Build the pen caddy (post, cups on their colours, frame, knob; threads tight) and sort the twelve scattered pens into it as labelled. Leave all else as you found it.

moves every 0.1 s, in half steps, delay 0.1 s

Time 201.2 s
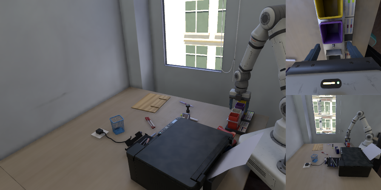C527 R630682534500600500581500442074e639541490

R434444538500488500500
R407474553500486500500
R391494562498484500500
R389500562500482500500
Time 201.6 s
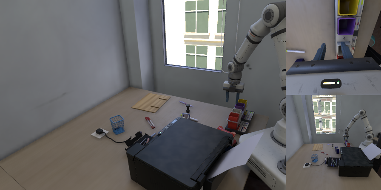C527 R618671541500600500586500448044e635539485

R389500560500480500500
R389500562500480500500
R389500564500480502500
R389500562500482502500
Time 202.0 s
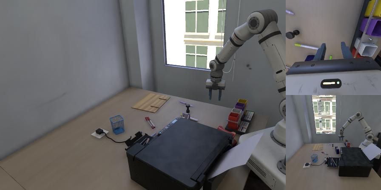C527 R596671553501600499592499460044e623547493

R389500562502482502500
R389502562502482500500
R393508560500484500500
R403518556500486502500
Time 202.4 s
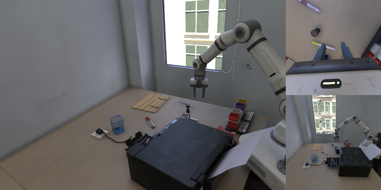C527 R573671566501600500596499472044e612558501

R434544538500488502500
R469564518502492502500
R492560504
R500542502
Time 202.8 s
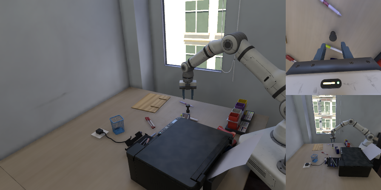C527 R559679574501600499598499480044e603571508

R500520500500500500500
R500508500
hold
hold
